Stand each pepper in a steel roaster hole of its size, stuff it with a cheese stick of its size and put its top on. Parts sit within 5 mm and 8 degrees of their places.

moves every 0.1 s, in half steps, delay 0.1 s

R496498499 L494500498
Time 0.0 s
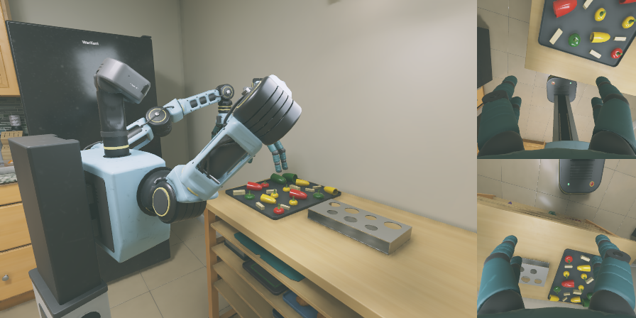C513 R519546438500600500423500564112t519434631i519566631m481566631r481434631e511502363 L486544527500600500577500436112t519566631i519434631m481434631r481566631e423517493

R496494499 L494494498e502498501
R496480499e501482503 L494482498e502486501
R496462499e501464504 L496464499e504470499
R496446501e499448504 L494446498e511462493
R496434501e498442506 L494434498e527468482
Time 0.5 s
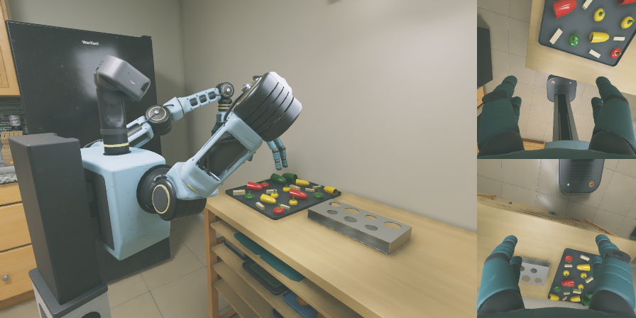C513 R519543438500600500423500564112t519434631i519566631m481566631r481434631e511500363 L486541527500600500577500436112t519566631i519434631m481434631r481566631e423514493

R498434499e498440506 L494434498e525466483
R498438499e499442504 L496440499e514458490
R498442499e501442504 L496444499e502446501
R496450501e503446503 L496452499e483432513
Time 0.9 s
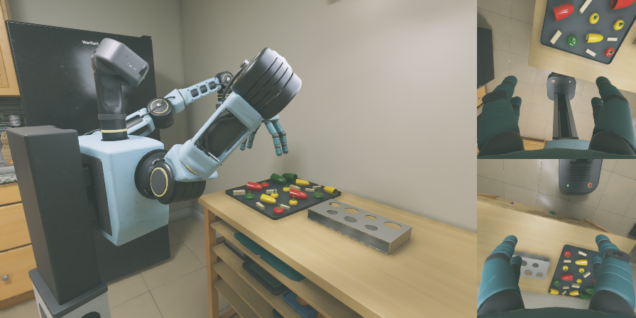C513 R519532438500600500423500564112t519434631i519566631m481566631r481434631e511490363 L486530527500600500577500436112t519566631i519434631m481434631r481566631e426507490

R496464501e504456501 L494466500e474434519
Le480458514
hold
hold
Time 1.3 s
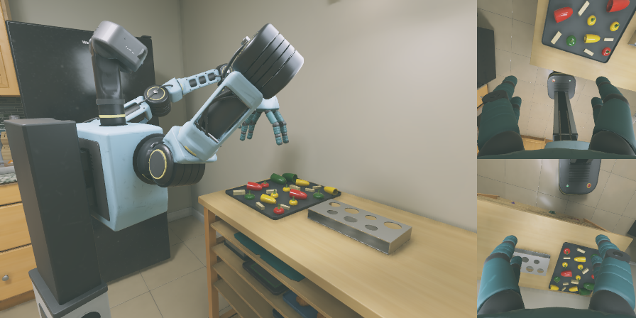C513 R518525438500600500423500564112t519434631i519566631m481566631r481434631e511482363 L486524527500600500577500436112t519566631i519434631m481434631r481566631e423497493

hold
hold
hold
B500500499
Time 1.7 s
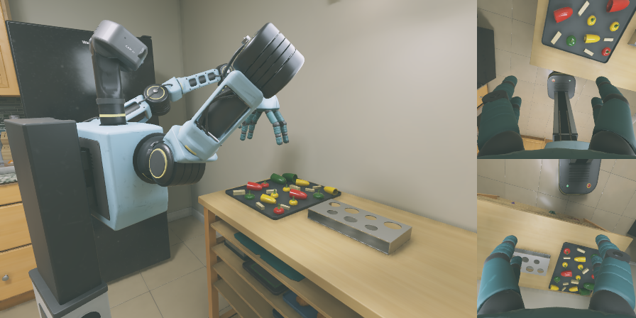C513 R519525438500600500423500564112t519434631i519566631m481566631r481434631e511482363 L486524527500600500577500436112t519566631i519434631m481434631r481566631e423496493

B501501495
B502501489
B503502483
B504503477
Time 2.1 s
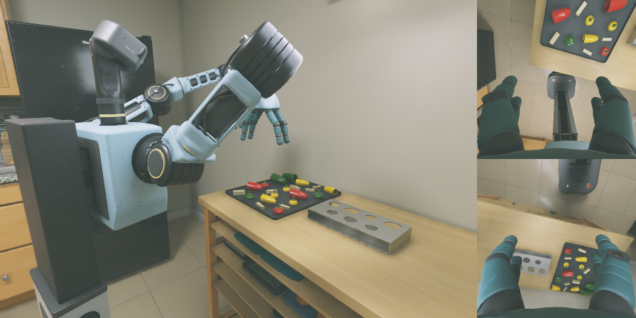C513 R519525437500600500425500566112t519434631i519566631m481566631r481434631e511482362 L488524527500600500575500434112t519566631i519434631m481434631r481566631e424496493

B505504471
B506504465
B507505459
B508506453
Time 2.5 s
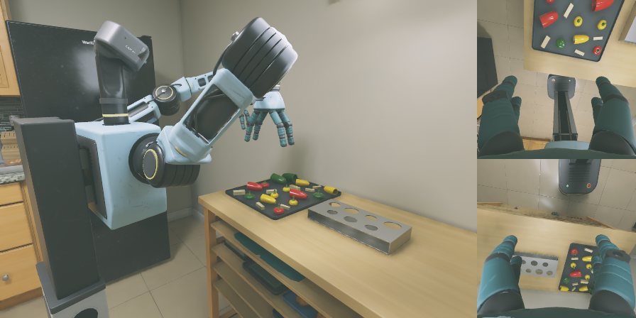C513 R522525430500600500431500572112t519434631i519566631m481566631r481434631e507482356 L499524522500600500569500428112t519566631i519434631m481434631r481566631e431496494

B509506448
B510507444
B510507439
B511508434
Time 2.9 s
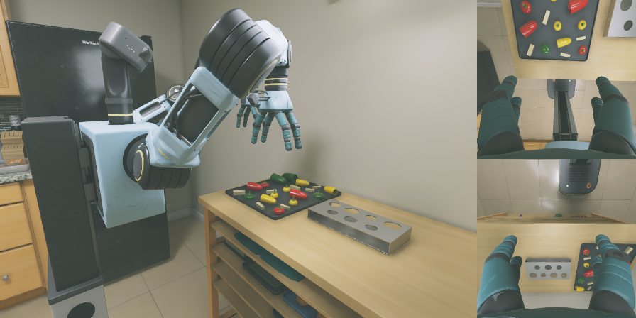C513 R525525417500600500442500582112t519434631i519566631m481566631r481434631e499482347 L516524512500600500558500418112t519566631i519434631m481434631r481566631e444496494

B512508430
B513509426
B514509422
B514509419
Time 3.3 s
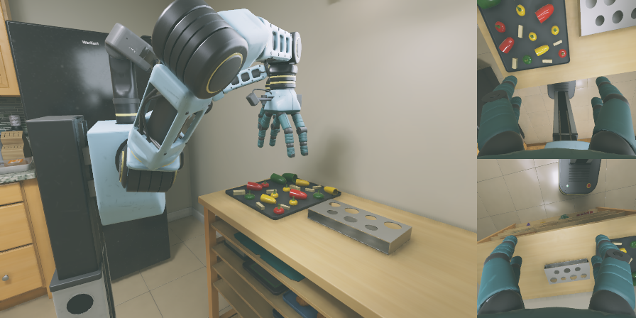C513 R525525399500600500460500592112t519434631i519566631m481566631r481434631e487482336 L536524494500600500540500408112t519566631i519434631m481434631r481566631e462496491

B515510417
B515510415
B515510412
B515510411
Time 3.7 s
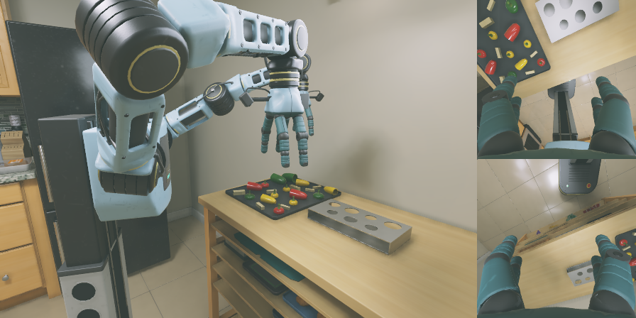C513 R522525379500600500483500599112t519434631i519566631m481566631r481434631e469482327 L555524468500600500517500401112t519566631i519434631m481434631r481566631e482496484

B516510410
B516510410
B516510409
B516511409
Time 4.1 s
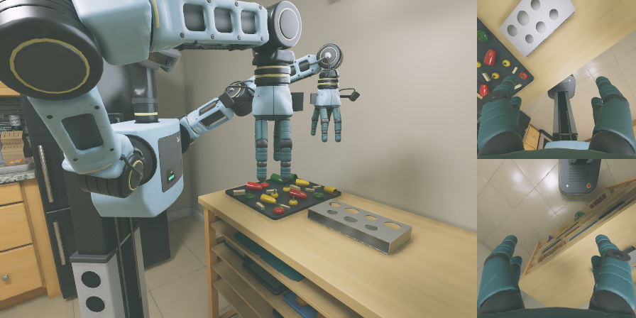C513 R512525358500600500509500600112t519434631i519566631m481566631r481434631e449482321 L567524436500600500491500400112t519566631i519434631m481434631r481566631e501496470

B516511410
B516510411
B515510413
B515510415
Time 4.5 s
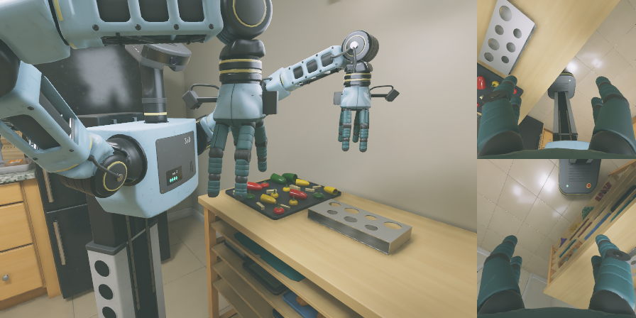C513 R498525341500600500534500594112t519434631i519566631m481566631r481434631e427482322 L571524403500600500466500406112t519566631i519434631m481434631r481566631e515496452

B514510417
B514509420
B513509423
B513508427
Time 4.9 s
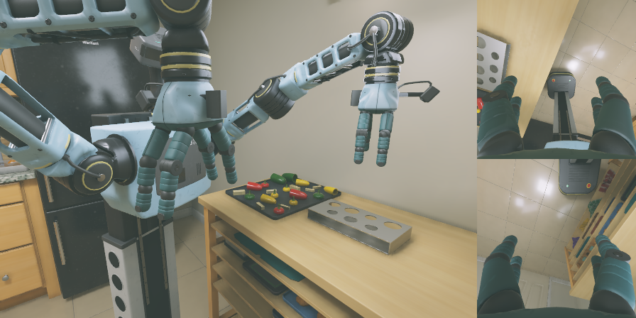C513 R482525329500600500555500583112t519434631i519566631m481566631r481434631e408482327 L567524372500600500445500417112t519566631i519434631m481434631r481566631e525496433

B512508430
B512508435
B511508439
B510507444
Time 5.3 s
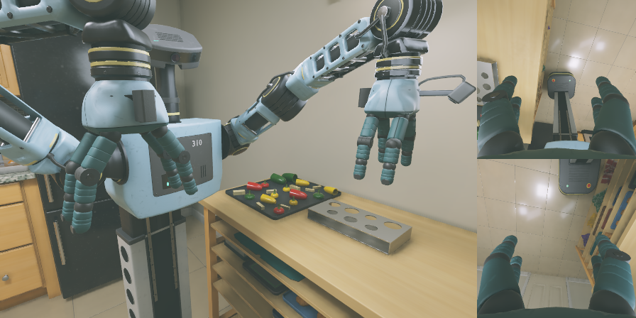C513 R466525322500600500570500571112t519434631i519566631m481566631r481434631e393482335 L558524347500600500430500429112t519566631i519434631m481434631r481566631e529496415

B508506449
B507505455
B507505460
B506504466
